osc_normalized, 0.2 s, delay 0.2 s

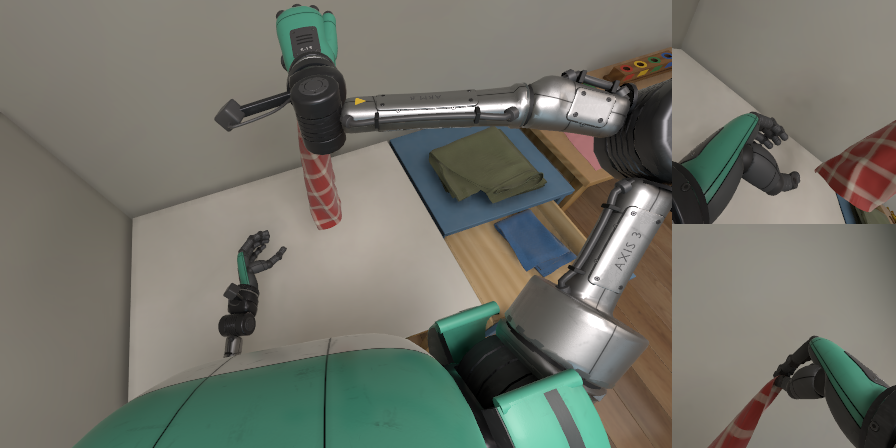R 531 -129 1428, 73 -12 -67, 66 -10 74, 0, tips 15 43 124, 22 51 126, 8 51 125, -13 47 122, -28 49 109. L 482 40 989, 49 -85 -18, -87 -50 0, 52, tips 15 -13 124, 21 -80 125, 4 -80 125, -12 -81 122, -27 -82 110. Base. Camera 45 -63 1714, 51 -8 -86, -30 -95 -9

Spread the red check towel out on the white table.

[0.000, 0.000, 0.000, 0.000, 0.000, 0.000, 0.99, 0.000, 0.000, 0.000, 0.000, 0.000, 0.000, 0.000, 0.000, 0.000, 0.000, 0.000, 0.000, 0.000, 0.000, 0.000, 0.000, 0.000, 0.000, 0.000, 0.000, 0.000, -0.08, 0.000, 0.000, 0.000, 0.000, 0.000, 0.000, 0.000, 0.000, 0.000, 0.000, 0.000, 0.000, 0.000, 0.000, 0.000, 0.000, 0.000, 0.000]
